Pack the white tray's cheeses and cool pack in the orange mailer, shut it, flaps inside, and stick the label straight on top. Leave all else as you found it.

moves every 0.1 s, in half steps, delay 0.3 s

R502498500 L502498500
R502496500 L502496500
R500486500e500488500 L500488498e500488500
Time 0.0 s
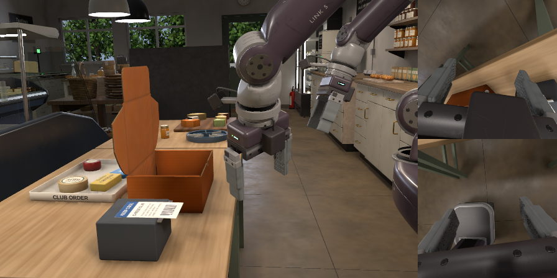C512 R566544484463592494504509600094e625452444 L521555411507594534418525449094e569459372

R500474498e500474500 L500474498e498474500
R502464498e498462502 L502462500e498462500
R502454500e502458498 L502454500e502458500
R502446500e505458493 L502446500e506456497
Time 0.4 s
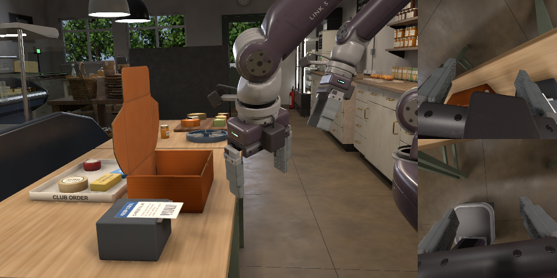C512 R566542484463593493504509600094e625451444 L520553411507594534418525449094e569458372

R502450500e503460495 L502450498e504458497
R502456498e500460500 L502456498e500458500
R500460498e498458502 L500460500e498460500
R500458500e500458500 L500458500e500460500
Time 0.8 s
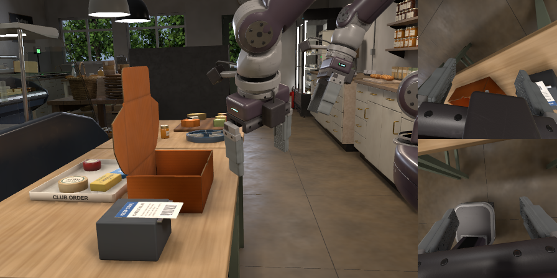C512 R566532484463593494504508600094e625443443 L521543412507594534418525449094e569449372

R502460500e500460500 L500460500e500460500
R502460498e500460500 L502460498e500460500
R502458498e500458500 L502458498e500458500
R502458500e500458500 L502458500e500458500
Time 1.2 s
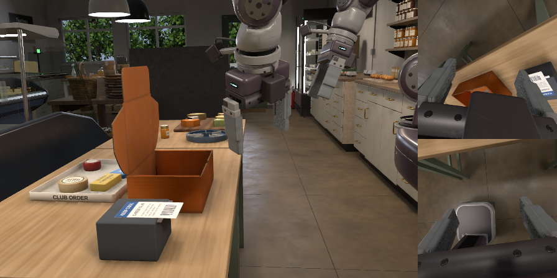C512 R566523484463593494504508600094e626434443 L521534412507594534418525449094e569440372

R500458500e498458500 L502460500e500460500
R500458500e500460500 L502458500e500460500
R502458500e500460500 L500456500e500460500
R502460498e500460500 L502460498e498460500
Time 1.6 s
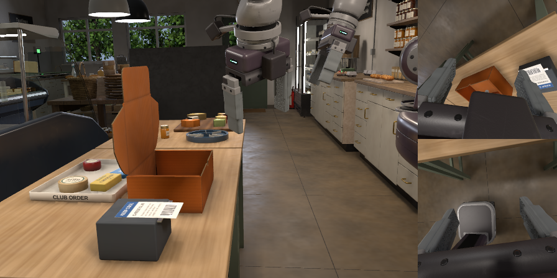C512 R566514484463592494504508600094e626425443 L521525411507594534418525449094e569431372

R502458498e500458500 L502460498e498458500
R502462500e496458503 L500464500e496460501
R502472500e493460507 L500472500e494464503
R500484500e495474505 L502482500e496476501
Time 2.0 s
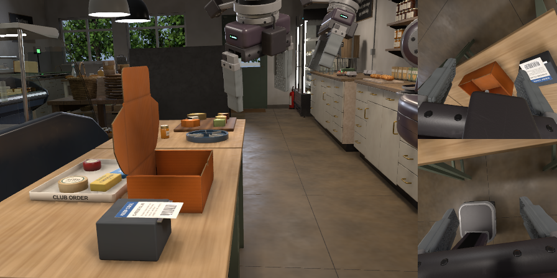C512 R566505484463593493504509600094e626416443 L521517411507594534418525449094e569422372

hold
hold
R502496498
hold
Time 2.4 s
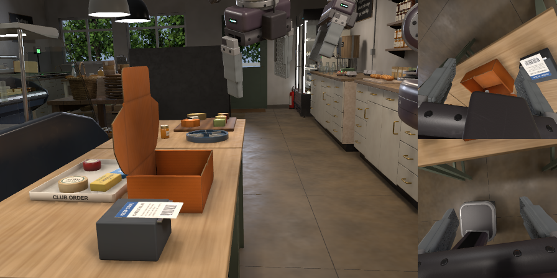C512 R566500484463593493504509600094e625408444 L521512412507594534418525449094e568415372

hold
R498504498498496500486 L497506478493516509460
R496510499496492501500 L493514455487534520460
R493514497494488501500 L494520444482544527460
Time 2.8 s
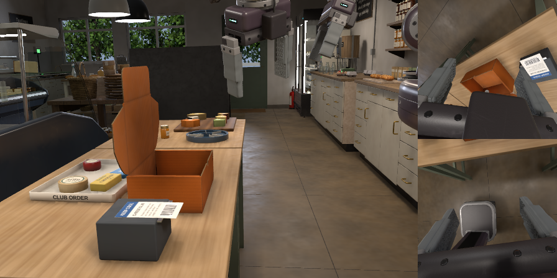C512 R566500484463593493504509600094e625408444 L521512411507594534418525449094e568415372

R493516497494486501500 L493520442480550529469
R491522497494482501500 L491520439478554530500
R491526495492480499500 L490520437476554528500
R489526496492478501500 L490518437476552528500
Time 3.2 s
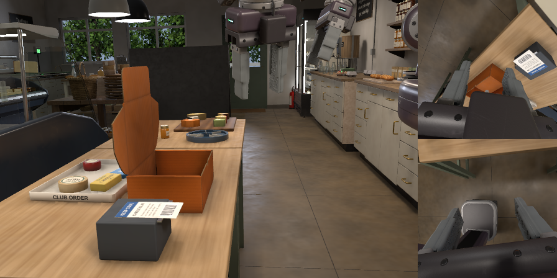C512 R565503484463592488497512599080e622408448 L519515402500597524405508470038e570414371

R489528496494478503500 L492516434476554530500
R491530493496478503500 L492512434476554530500
R493530491496478503500 L492510432474554528500
R494532489496478503500 L491510431474554526500
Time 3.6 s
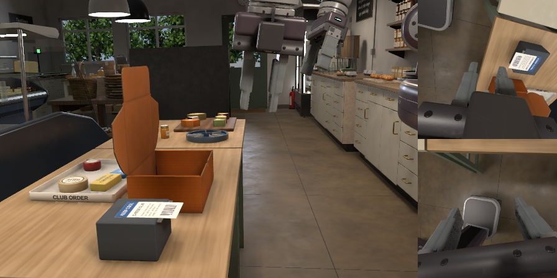C512 R562509483466591477481517597080e615408457 L517520389487599511402486510030e572413369

R494532487498478502500 L493508430476554526500
R496532486501478504500 L493508428476554526500
R500532486503478504500 L493506428474554526500
R501534482503478504500 L495504426473556524500
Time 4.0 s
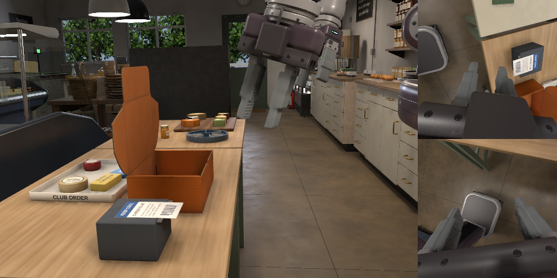C512 R560516481469590469465520592080e607411465 L515522375470595503419472552030e575412365

R503532481505478503500e487506510 L497504428475556524500e515514467
R503530481507480503500e479508509 L499504425475556524500e507512465
R505530479509480503500e479508507 L505506424475556522500e498510460
R505528479509480503500e486504504 L511506426475554522500e497512452
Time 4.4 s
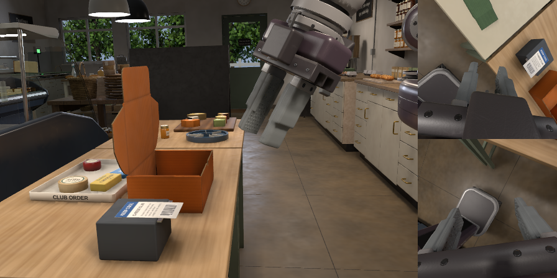C512 R560524478472590465450517585080e602414470 L513524360454589503453472584030e577413360

R507530479510482502500 L520508430477556522500
R507530479512482502500 L532508432477558522500
R509528478512482502500 L545512436479556519500
R507528481514482502500 L554512443481556519500
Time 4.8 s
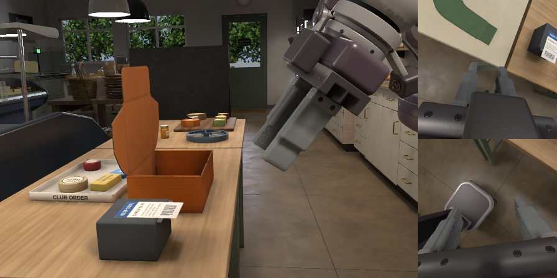C512 R560531474476591467437511577080e597416472 L515526345442581512496483598030e576416351

R507528483516484502500 L559512447481558519500
R507528481512488500500 L565514448483558519500
R505526481506494499500 L563514450486554516500
R504516489502498500500 L542508467491534509500
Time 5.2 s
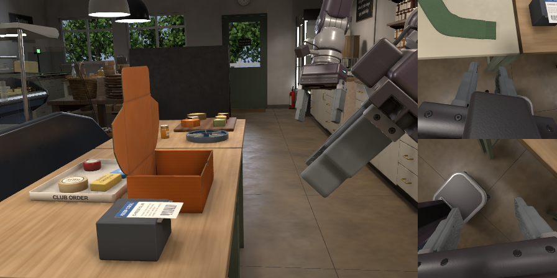C512 R561538469479594473427503568080e594418471 L525528332438574527540500592030e577420336

L512504488496512501500
R501500504 L500500502
hold
L500498502
